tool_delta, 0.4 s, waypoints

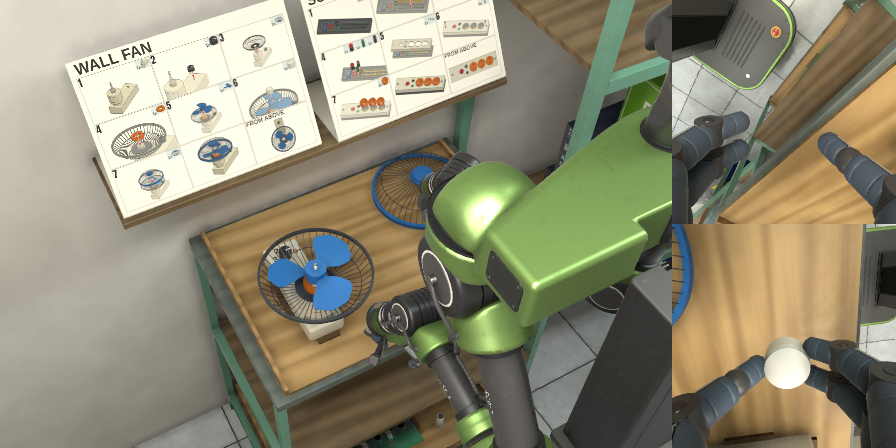R 198 1349 1101, 3 100 -6, 45 -7 -89, 24, tips 0 -20 145, 12 22 146, -12 20 146. L 105 1356 812, 19 98 11, -85 11 51, 51, tips 0 35 146, 12 -34 147, -12 -34 146. Base. Camera 2354, -1 77 64, 100 1 0

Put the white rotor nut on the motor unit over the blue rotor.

R334495421502501457486t500510497i500492498m500492497 L500500500500500500501t500500500i500500500m500500500 B500500500
